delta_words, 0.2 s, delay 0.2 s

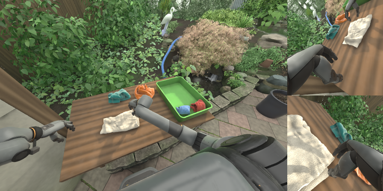R -74 632 424, -1 100 0, -66 -1 75, 47, tips 17 17 124, 27 79 125, 6 81 125, -16 83 121. L -443 557 211, 0 100 0, -35 0 -93, 50, tips 17 -13 123, 27 -80 125, 6 -80 125, -16 -80 121. Base. Camera 681, 0 73 68, 100 0 0

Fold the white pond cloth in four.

R down 16 tipaway 0 open 9t500493500i500503500m500501500r500500500 L right 0 open 1t500500500i500500500m500500499r500500500 B500500500
